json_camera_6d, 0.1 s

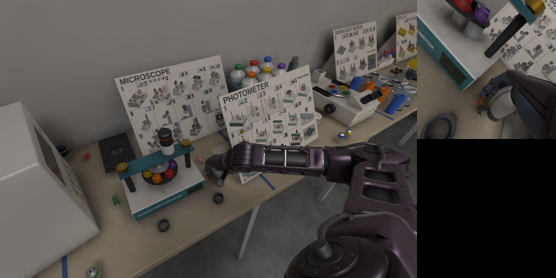R 18 131 673, -1 73 68, -64 -53 56, 14, tips 12 26 104, 20 51 105, 5 53 105, -9 35 48, -18 35 43. Base. Head -33 43. Camera 570, 0 -73 -68
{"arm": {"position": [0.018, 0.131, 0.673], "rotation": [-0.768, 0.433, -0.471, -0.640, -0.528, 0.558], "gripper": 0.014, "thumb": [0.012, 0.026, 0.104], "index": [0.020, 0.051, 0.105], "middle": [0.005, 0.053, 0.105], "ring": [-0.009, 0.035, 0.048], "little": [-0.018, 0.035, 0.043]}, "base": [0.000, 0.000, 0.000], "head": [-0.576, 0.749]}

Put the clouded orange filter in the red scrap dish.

{"arm": {"position": [0.018, 0.131, 0.674], "rotation": [-0.768, 0.434, -0.471, -0.640, -0.529, 0.557], "gripper": 0.000, "thumb": [0.013, 0.034, 0.102], "index": [0.019, 0.047, 0.104], "middle": [0.005, 0.050, 0.104], "ring": [-0.009, 0.035, 0.047], "little": [-0.018, 0.034, 0.043]}, "base": [0.000, 0.000, 0.000], "head": [-0.575, 0.750]}
